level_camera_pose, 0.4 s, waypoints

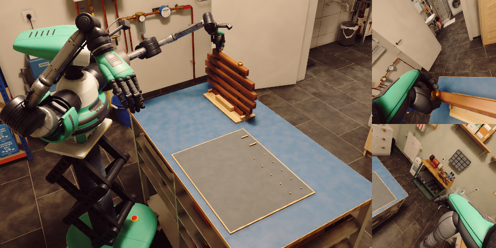R -189 502 833, 0 100 0, 70 0 -71, 96, tips 15 -12 123, 21 106 124, 4 106 125, -13 107 122, -28 104 102. L 147 778 1771, 2 100 1, -42 2 -91, 22, tips 15 -29 125, 24 -66 125, 7 -65 125, -10 -40 66, -21 -39 59. Base. Camera 1096, -3 58 81, 100 5 0
R453626458500600500570500429096t500500500i500500500m500500500r500500500l500500500 L537695693502600501458502409022t500500500i500500500m500500500r500500500l500500500 B500500500

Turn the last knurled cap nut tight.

L537695692501600501456501410004t501494498i499503500m499501499r500500497l501500498
